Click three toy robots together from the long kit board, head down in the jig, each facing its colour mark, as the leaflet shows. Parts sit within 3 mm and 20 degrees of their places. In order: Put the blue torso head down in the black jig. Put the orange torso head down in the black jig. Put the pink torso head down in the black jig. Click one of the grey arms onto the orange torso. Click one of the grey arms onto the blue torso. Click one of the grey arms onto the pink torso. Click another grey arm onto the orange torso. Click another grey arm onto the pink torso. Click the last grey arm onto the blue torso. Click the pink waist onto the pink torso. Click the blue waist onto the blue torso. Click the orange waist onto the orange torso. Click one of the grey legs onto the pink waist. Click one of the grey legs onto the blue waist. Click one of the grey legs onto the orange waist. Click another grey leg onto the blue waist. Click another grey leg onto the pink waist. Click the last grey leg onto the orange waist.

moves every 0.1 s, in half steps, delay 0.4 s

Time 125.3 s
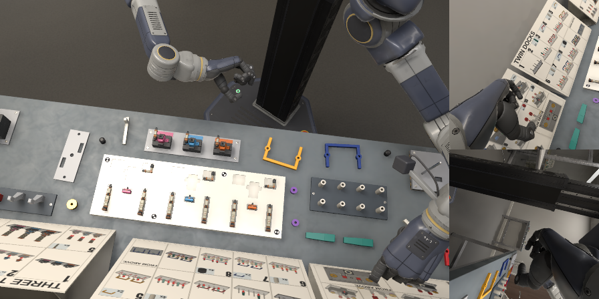C569 R522729376570547447562496578019t516523607i517571608m506544574r490540566l479539560e443712450 L579691266504600492568503574032t516488616i517426608m506456575r490460566l479461560e629692335

L446538572516532496500t501498499
L446550557521528498500t500497498i500502499
L444562542525526501500t501490497i502509497m500500498r500500497l500500498
L445570538527522506500t500499500i500501500m500500501r499500500l499500500
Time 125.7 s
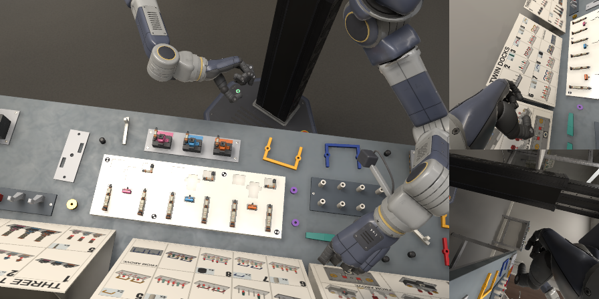C569 R522729376570547447562496578019t516523607i517571608m506544574r490540566l479539560e443712450 L562698275506600494583498555022t516480608i517430607m506456574r490460566l479461559e623695331

L449572546527520508500t500500501i499497501m500500501
L456568560525518507500t500502501l500500501e479538521
L465562573523518509500
L472554577524522511500
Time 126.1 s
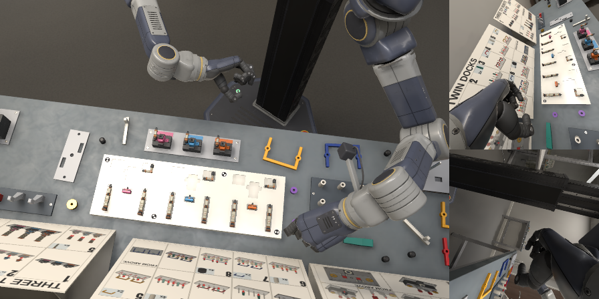C569 R522729376570547447562496578019t516523607i517571608m506544574r490540566l479539560e443712450 L550711287507599510593490535015t517475605i518435606m506456573r490460565l479461559e618700331

L478552577524526511500
L483548568522526510500
L488546555522526510500
L491538537519524507500
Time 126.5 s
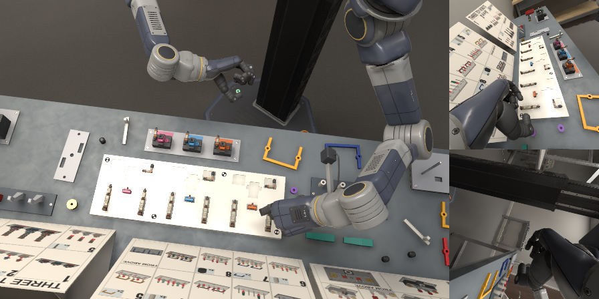C569 R522729376570547447562496578019t516523607i517571608m506544574r490540566l479539560e443712450 L540725301504596528598491519018t517476606i517430607m506456574r490460566l479461560e613709336

L495528524513518506500
L499518512509512505500
L500510506505508504500
L501504504502506501500
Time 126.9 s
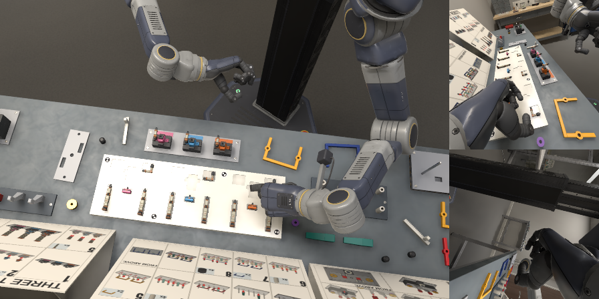C569 R522729376570547447562496578019t516523607i517571608m506544574r490540566l479539560e443712450 L537736315504590543600497498018t517476606i517430607m506456574r490460566l479461560e609717343

hold
L499500502500500500500
hold
hold
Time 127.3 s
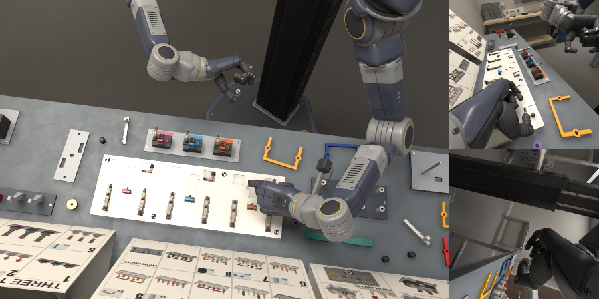C569 R522729376570547447562496578019t516523607i517571608m506544574r490540566l479539560e443712450 L536739318505588548599500489018t517476606i517430607m506456574r490460566l479461560e607718343

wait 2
L501498502
hold
L501498504
hold
L501498502
hold
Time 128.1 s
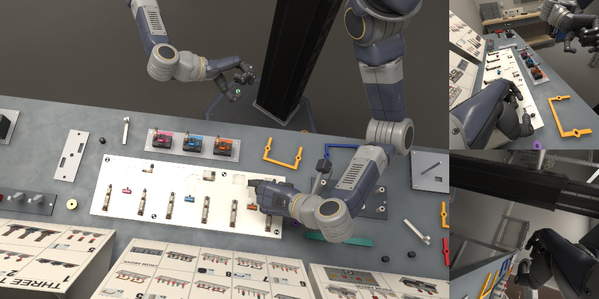C569 R522729376570547447562496578019t516523607i517571608m506544574r490540566l479539560e443712450 L536740318506588548599500488018t517476606i517430607m506456574r490460566l479461560e607718343

L501500502
L501506502500502500500
L501514502
L501524502
L501528502e503502505
L500526500
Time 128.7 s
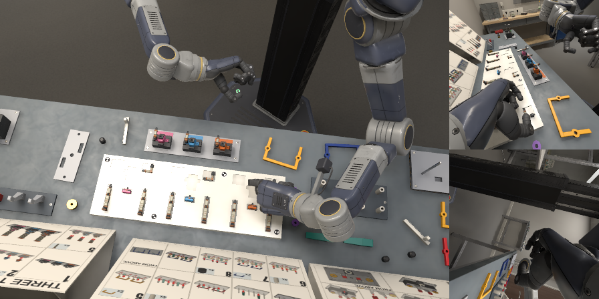C569 R522729376570547447562496578019t516523607i517571608m506544574r490540566l479539560e443712450 L536740318506588548599500488018t517476606i517430607m506456574r490460566l479461560e607718343

L500518500
L501510502
hold
L499500502
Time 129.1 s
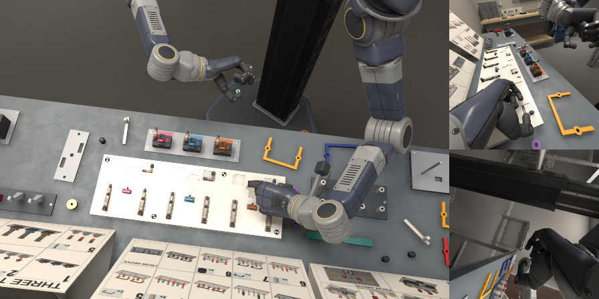C569 R522729376570547447562496578019t516523607i517571608m506544574r490540566l479539560e443712450 L537744318506587548599500487018t517476606i517430607m506456574r490460566l479461560e607719344

hold
hold
Lt500498500i500502500
Lt501495500i501505500
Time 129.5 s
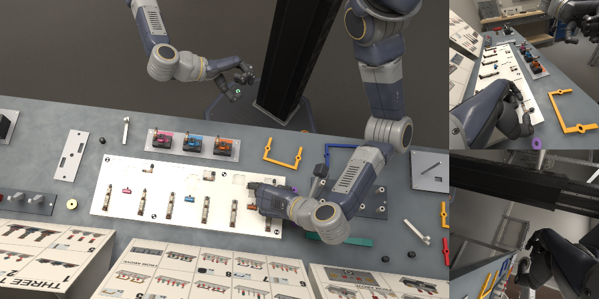C569 R522729376570547447562496578019t516523607i517571608m506544574r490540566l479539560e443712450 L537747318506587548599500487018t517476606i517430607m506456574r490460566l479461560e607719345

hold
Li501505500
Lt500498500i500505500
Lt500503500i500501500
Lt499499499i500503499m500500499r500500499l500500499
Lt500495497i501505497m500500497r500500497l500500497
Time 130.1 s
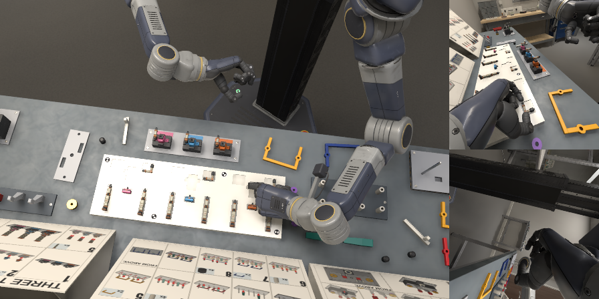C569 R522729376570547447562496578019t516523607i517571608m506544574r490540566l479539560e443712450 L537747318506587548599500487013t517473606i518434607m506456574r490460566l479461560e607719345

Lt500492498i501508497l501500497
Lm500500497r500500497
Lt500493497m500500497r500500497l501499498
Lm500500497l501499498
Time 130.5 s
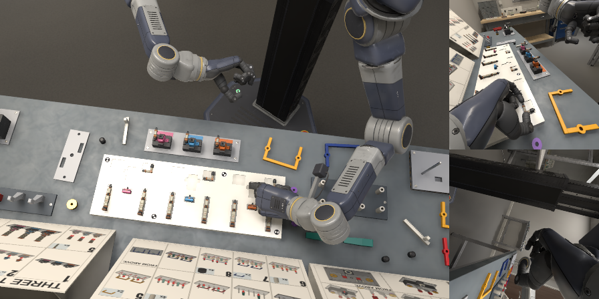C569 R522729376570547447562496578019t516523607i517571608m506544574r490540566l479539560e443712450 L537747318506587548599500487012t517474606i518436608m506456574r490460566l479461559e607719345

Lm500500497r500500497l500500498
L501498502i502509496m500500497r500499497l500500498
L501496502
L501490502m500500497r500499497l500499498
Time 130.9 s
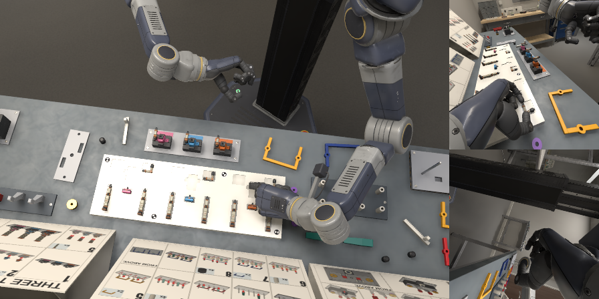C569 R522729376570547447562496578019t516523607i517571608m506544574r490540566l479539560e443712450 L537747318506587548599500487011t517473607i517436608m506456570r490460562l479460556e607719344

L499482502
L499476502
L501474502m500499498r500499499l500499498
L501478502
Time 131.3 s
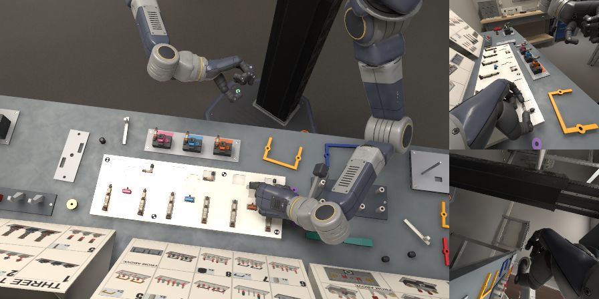C569 R522729376570547447562496578019t516523607i517571608m506544574r490540566l479539560e443712450 L537747318506587548599500487011t517472607i518435608m506456567r490459559l478460554e607719344

L499482502
L499488502r500499499
L501494502
L501496502
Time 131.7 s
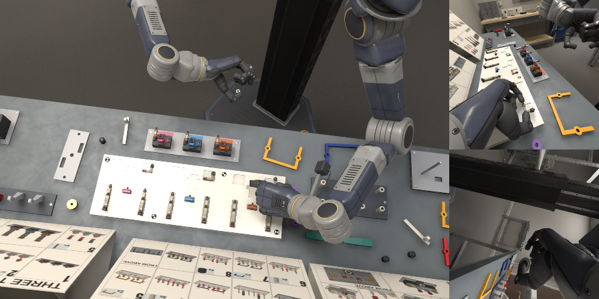C569 R522729376570547447562496578019t516523607i517571608m506544574r490540566l479539560e443712450 L537742318506588548599500487011t517472607i518435608m506456564r490459557l478459552e607718343

hold
hold
L490474505493504504500
L480444511487508511500
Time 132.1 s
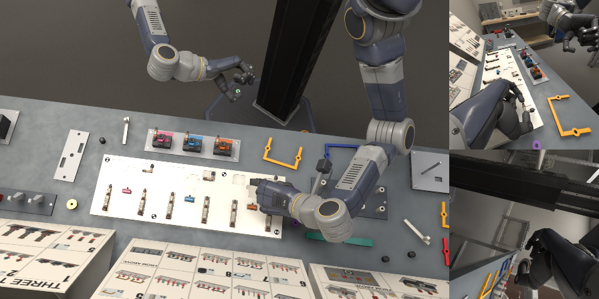C569 R522729376570547447562496578019t516523607i517571608m506544574r490540566l479539560e443712450 L537740318506587548599500487012t517472607i518435608m506455563r490457556l478458551e607718343

L470422516479512515500
L465414521474516518500e497476468
L467418522472518517500
L469428522472518517500
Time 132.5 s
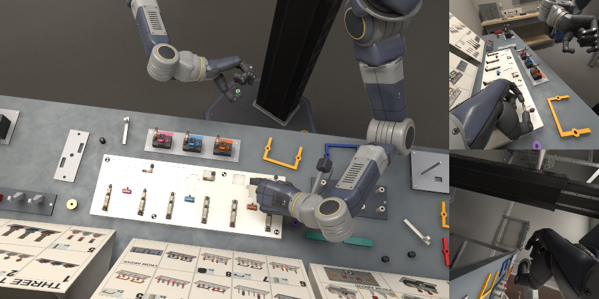C569 R522729376570547447562496578019t516523607i517571608m506544574r490540566l479539560e443712450 L536738318505588546599501486012t517472607i518435608m506455563r490457556l478458551e607717342

L471442521472518517500
L475456522472518517500
L479476523472518517500
L483494524473518515500
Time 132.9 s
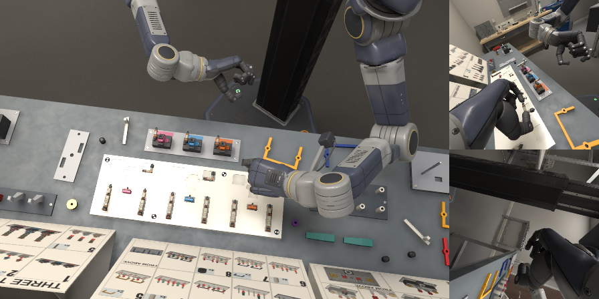C569 R522729376570547447562496578019t516523607i517571608m506544574r490540566l479539560e443712450 L529720321499596529596509474012t517472607i518435608m506455563r490457556l478458551e606713336

L485510525473518515500
L488524526473520515500
L491534524475520516500
L493538525475522516500e509534548
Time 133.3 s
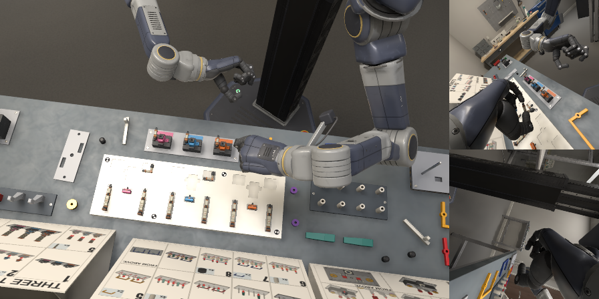C569 R522729376570547447562496578019t516523607i517571608m506544574r490540566l479539560e443712450 L522711325489599508590514459012t517472607i518435608m506455563r490457556l478458551e604711333

L493532525476524518500e508530546
L495524524478526519500
L496512520480526517500
L497498518482526518500
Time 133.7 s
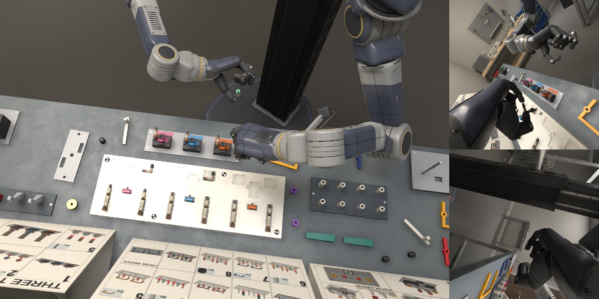C569 R522729376570547447562496578019t516523607i517571608m506544574r490540566l479539560e443712450 L519716329477597491581513443012t517472607i518435608m506455563r490457556l478458551e604717340

L498488516484528518500
L499484512486528519500
L502482509488528520500
L504482509490530520500
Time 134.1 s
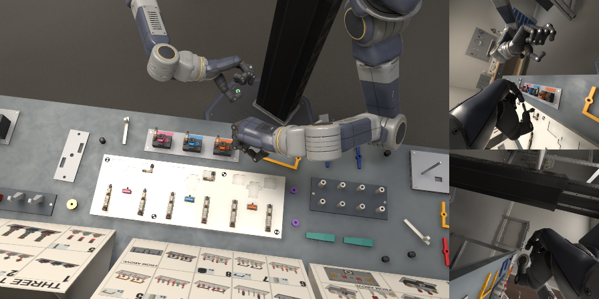C569 R522729376570547447562496578019t516523607i517571608m506544574r490540566l479539560e443712450 L517721334461590480567512427012t517472607i518435608m506455563r490457556l478458551e605723349

L504488509490530520500
L504498509490530522500
L501508511491530523500
L499518512492528521500
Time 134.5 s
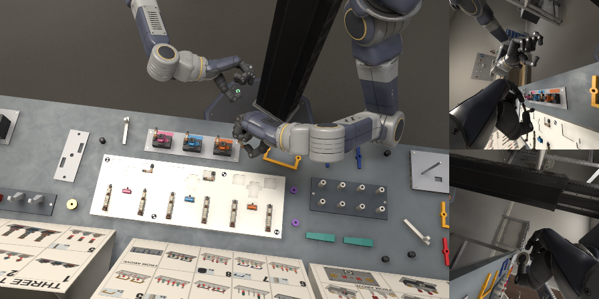C569 R522729376570547447562496578019t516523607i517571608m506544574r490540566l479539560e443712450 L516717336444581481548512413012t517472607i518435608m506455563r490457556l478458551e605724351

L498530514490528520500
L495540517490530522500e495512526
L490548520491530523500e493512525
L488554520492526521500e488512526
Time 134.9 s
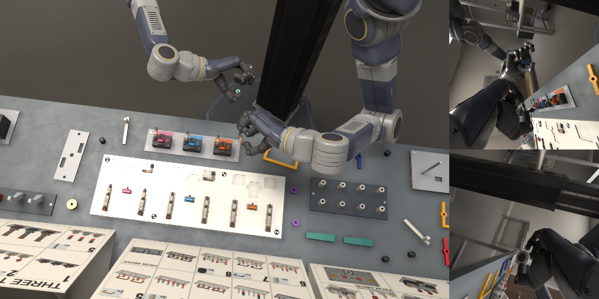C569 R522729376570547447562496578019t516523607i517571608m506544574r490540566l479539560e443712450 L516716338428569490525511404012t517472607i518435608m506455563r490457556l478458551e605726354

L488550520491522518500
L489542518492518514500
L493536510496510507500
L496534505
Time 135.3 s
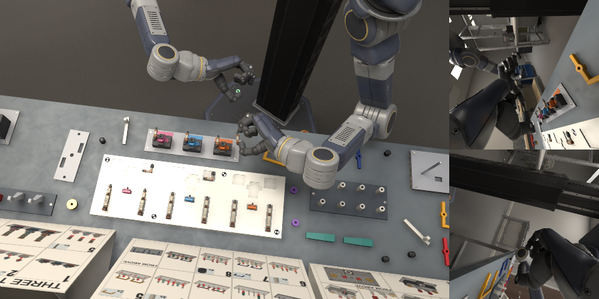C569 R522729376570547447562496578019t516523607i517571608m506544574r490540566l479539560e443712450 L514724342417556503501507400012t517472607i518435608m506455563r490457556l478458551e603729360

L499526502
L499516502
L500508500
L500504500
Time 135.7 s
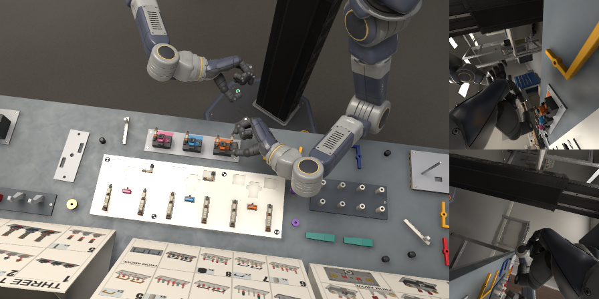C569 R522729376570547447562496578019t516523607i517571608m506544574r490540566l479539560e443712450 L511734346412547511488501401012t517472607i518435608m506455563r490457556l478458551e600731364

hold
L501500502
hold
hold
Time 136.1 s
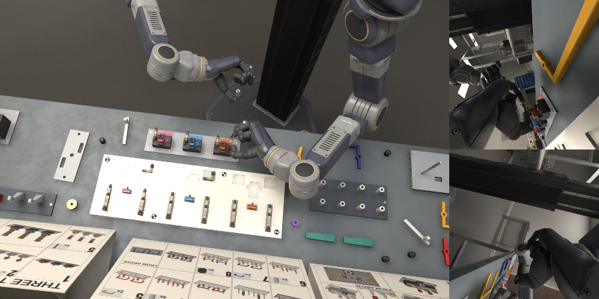C569 R522729376570547447562496578019t516523607i517571608m506544574r490540566l479539560e443712450 L511738346412547511488501401012t517472607i518435608m506455563r490457556l478458551e600731366

hold
L499500502499498502500
L497500503
L496500505499496502500
L498500506499496502500
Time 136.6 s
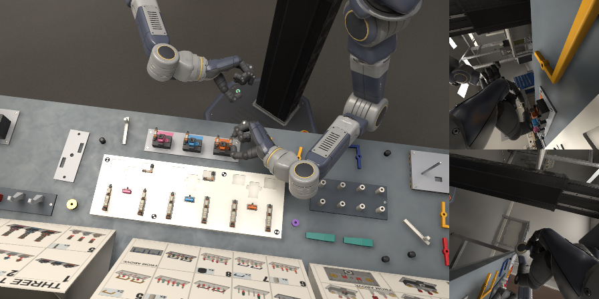C569 R522729376570547447562496578019t516523607i517571608m506544574r490540566l479539560e443712450 L511739346412547511488501401012t517472607i518435608m506455563r490457556l478458551e599731366

L499500504
L499502502
L502504501
L502506501
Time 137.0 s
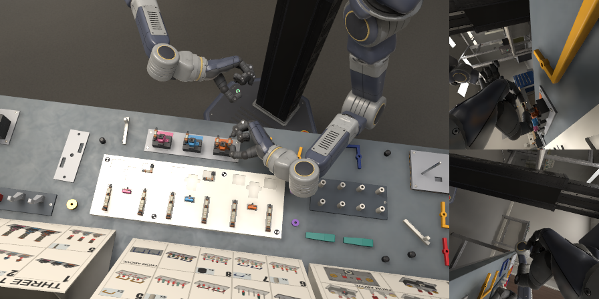C569 R522729376570547447562496578019t516523607i517571608m506544574r490540566l479539560e443712450 L510739346411546509490501400012t517472607i518435608m506455563r490457556l478458551e599732368

L501506502
L501506502499500502500
L501506502t502493497
hold
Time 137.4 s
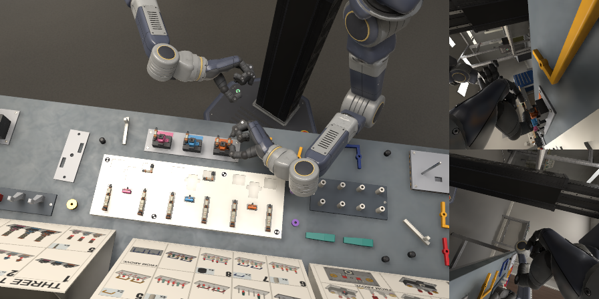C569 R522729376570547447562496578019t516523607i517571608m506544574r490540566l479539560e443712450 L510739346411545509491501400012t517472607i518435608m506455563r490457556l478458551e598732369

hold
hold
L500498500
L500494500
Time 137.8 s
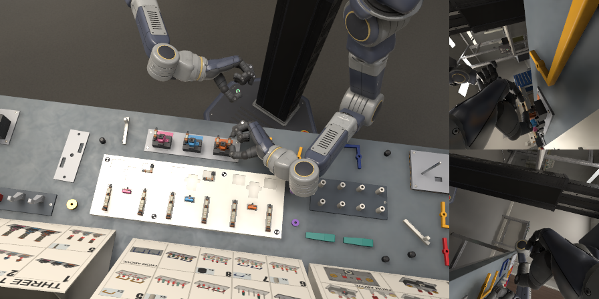C569 R522729377570547447562496578019t516523607i517571608m506544574r490540566l479539560e443712450 L510740346411544509491500400012t516472607i518435608m506455563r490457556l478458551e598733370

L499494502
L501494502
hold
hold
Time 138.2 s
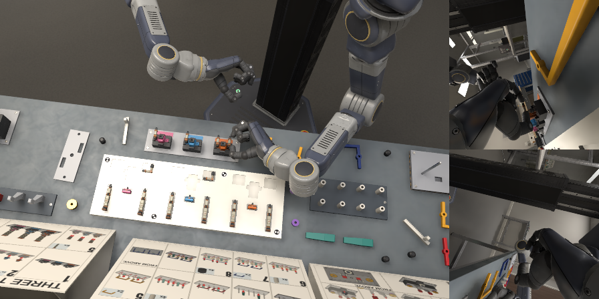C569 R522729376570547447562496578019t516523607i517571608m506544574r490540566l479539560e443712450 L510740346411545509491500400012t518472607i518435608m506455563r490457556l478458551e598733370

hold
hold
hold
L499500502t500496499i500505498
L499504502t501500500i500501500
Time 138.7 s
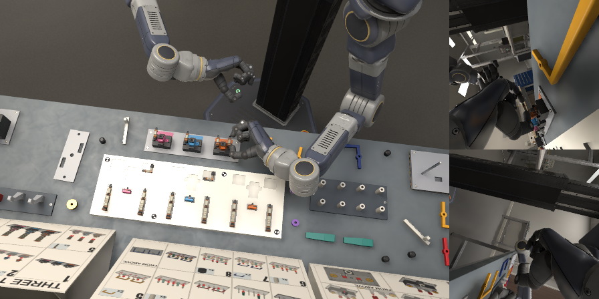C569 R522729376570547447562496578019t516523607i517571608m506544574r490540566l479539560e443712450 L510739346411545509491500400012t519472607i518436608m506455563r490457556l478458551e598733370

Lt500502500i500498500
Lt500503501i500497500
Lt499505500i500495500
Lt499503499i499495499m500501505r500500503l501502504
L504498501t499502499m500502507r500501504l500501503
L506496502t499500499m500501509r500502507l501502506
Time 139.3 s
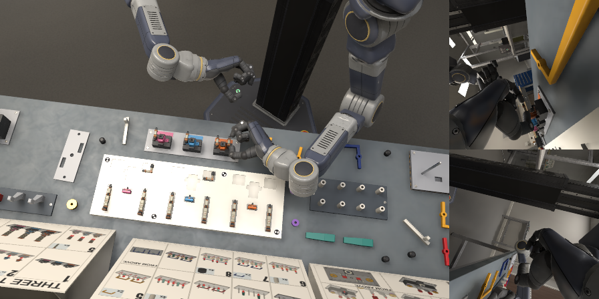C569 R522729376570547447562496578019t516523607i517571608m506544574r490540566l479539560e443712450 L509740346411545509491500400012t519473607i518436608m506455563r490457556l478458551e598733370

L512490501m500500506r500501504
L519482499m500499504r500499504l500500502
L530474498r500500502l500500502e513496498
L530470498501500498500r500500502e524492490
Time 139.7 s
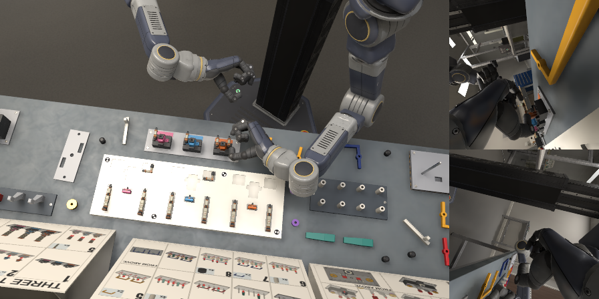C569 R522729376570547447562496578019t516523607i517571608m506544574r490540566l479539560e443712450 L510740346411545509491501400019t518477607i517430608m506457567r490458558l478460553e598733370

L505468495505498491500m500500501e523486465
L476468491509494484500r500501501l500500502e514480437
L454464487512490479500r500501501e503474416
L443460482513488475500
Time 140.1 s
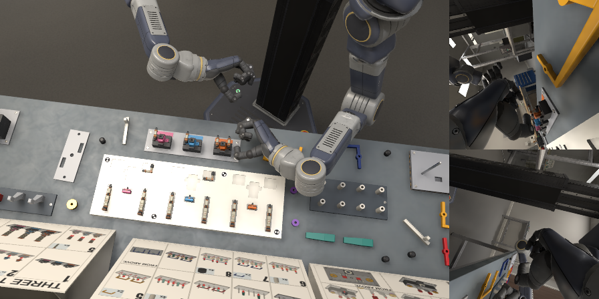C569 R522729376570547447562496578019t516523607i517571608m506544574r490540566l479539560e443712450 L514736346411545508491500400019t517477606i517429607m506456573r490458564l478460557e599732370

L440460483514486473500r500500501l501500500
L444464484516484473500
L448472485516482473500
L452480486514482473500
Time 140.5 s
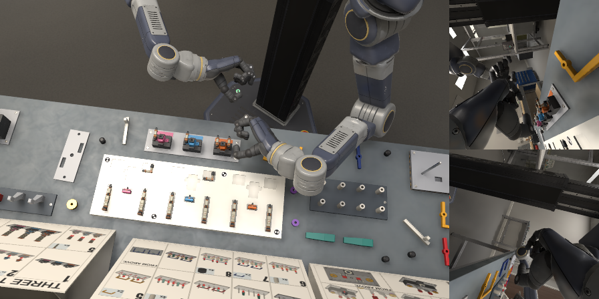C569 R522729376570547447562496578019t516523607i517571608m506544574r490540566l479539560e443712450 L510729343416554508495507400019t517477606i517429607m506456574r490459565l478461559e602728358

L456490485513480475500
L462498487513480475500
L468506489515480475500e475476472
L472512490515478477500e479480479
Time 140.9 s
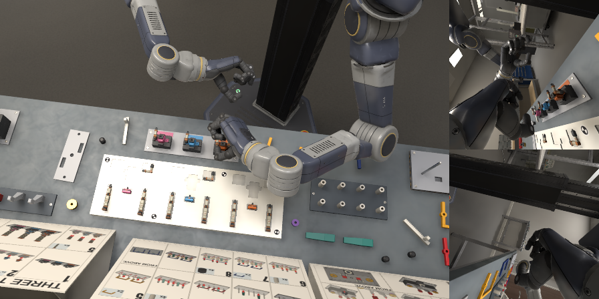C569 R522729376570547447562496578019t516523607i517571608m506544574r490540566l479539560e443712450 L498723339429571507509518402019t517477606i517429607m506456574r490460566l479461559e596719339

L474516490515478477500e479486486
L473516492517478478500e477488487
L472512490516478480500
L472508490516478480500
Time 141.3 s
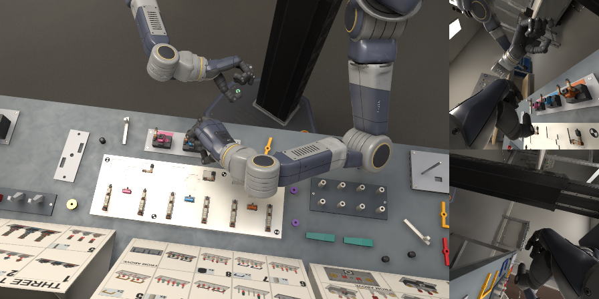C569 R522729376570547447562496578019t516523607i517571608m506544574r490540566l479539560e443712450 L490723336444583506528525407019t517477606i517429607m506456574r490460566l479461559e589713331

L469504491518478480500
L467500491518478480500
L465498490517478478500
L467496491517478478500
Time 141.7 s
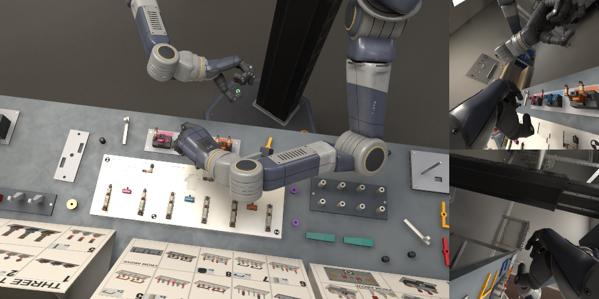C569 R522729376570547447562496578019t516523607i517571608m506544574r490540566l479539560e443712450 L484727334459591509547530417019t517477606i517429607m506456574r490460566l479461559e584710328

L467498491517478478500
L467500491516478480500
L469504491516478480500
L473508494517478478500
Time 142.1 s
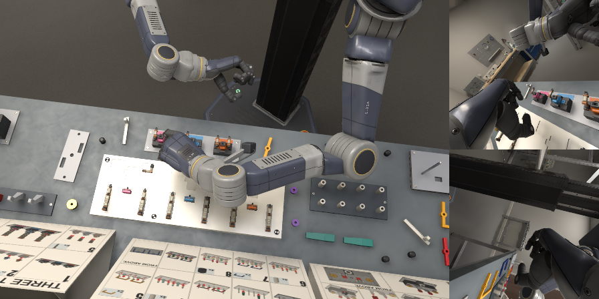C569 R522729376570547447562496578019t516523607i517571608m506544574r490540566l479539560e443712450 L477727332472595516565531431019t517477606i517429607m506456574r490460566l479461559e576706325

L474514495515478477500e467478493
L474518495513478477500
L473520492513476477500
L474524495515476477500
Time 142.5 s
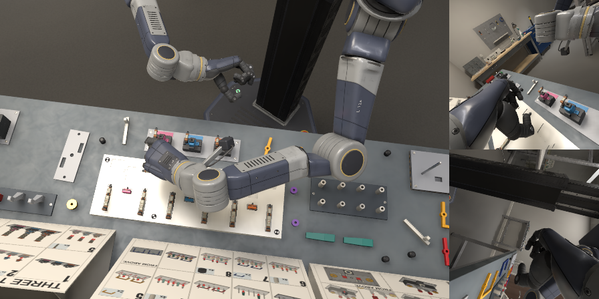C569 R522729376570547447562496578019t516523607i517571608m506544574r490540566l479539560e443712450 L470728330485595526580527447019t517477606i517429607m506456574r490460566l479461559e569702323

L474528495514476479500
L474528495514476481500
L478522496511480484500
L484516498508484488500
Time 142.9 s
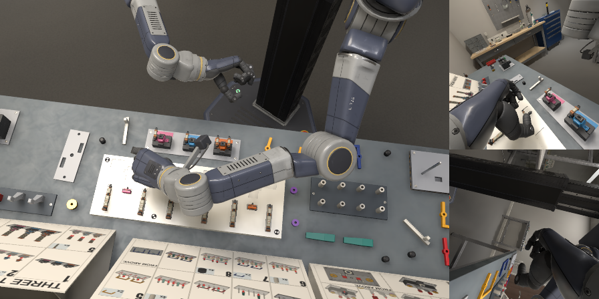C569 R522729376570547447562496578019t516523607i517571608m506544574r490540566l479539560e443712450 L464732328497594535592516464019t517477606i517429607m506456574r490460566l479461559e561697322

L490510499504490493500
L496506501503494497500
L500504500501496498500
L500502500501498498500
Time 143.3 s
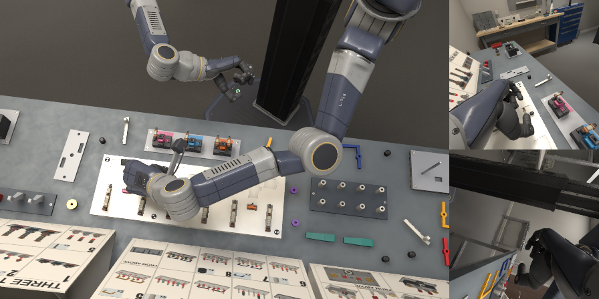C569 R522729376570547447562496578019t516523607i517571608m506544574r490540566l479539560e443712450 L459738328504589545598504482019t517477606i517429607m506456574r490460566l479461559e554696324

hold
hold
hold
hold
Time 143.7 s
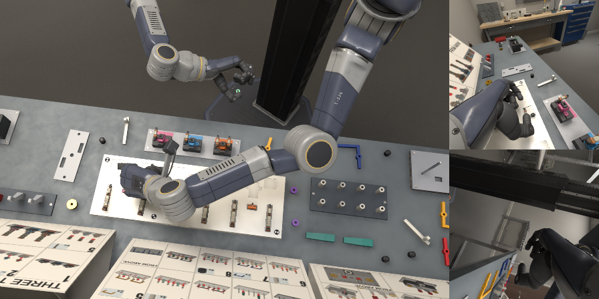C569 R522729376570547447562496578019t516523607i517571608m506544574r490540566l479539560e443712450 L457740327506588548599500488019t517477606i517429607m506456574r490460566l479461559e552695325

hold
L504498501
hold
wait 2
L503504503498500501500
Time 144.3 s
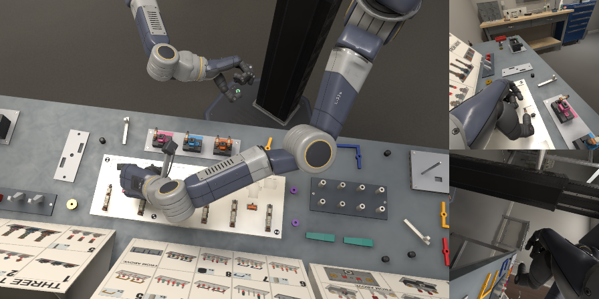C569 R522729376570547447562496578019t516523607i517571608m506544574r490540566l479539560e443712450 L457740327506587548599500488019t517477606i517429607m506456574r490460566l479461559e552695325

L505510504
L506520502
L504528501
L501526502
L501518502
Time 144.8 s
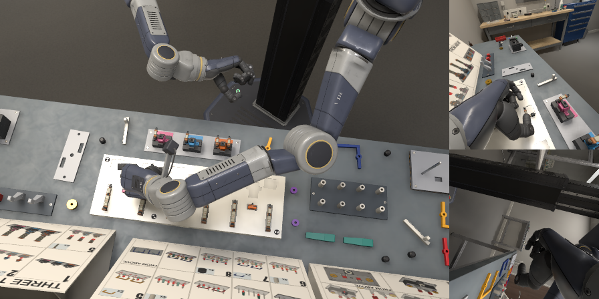C569 R522729376570547447562496578019t516523607i517571608m506544574r490540566l479539560e443712450 L457741327506588547599500488019t517477606i517429607m506456574r490460566l479461559e552696325

L502510501
L502504501
hold
hold
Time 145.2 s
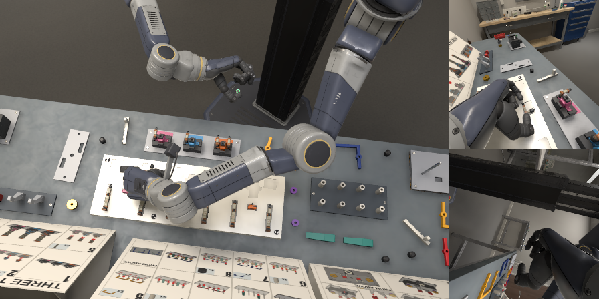C569 R522729376570547447562496578019t516523607i517571608m506544574r490540566l479539560e443712450 L458746327506588547599500488019t517477606i517429607m506456574r490460566l479461559e552698326

Lt500495500i500505500
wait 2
Lt500498500i500505500
Lt500499500
Li500502500
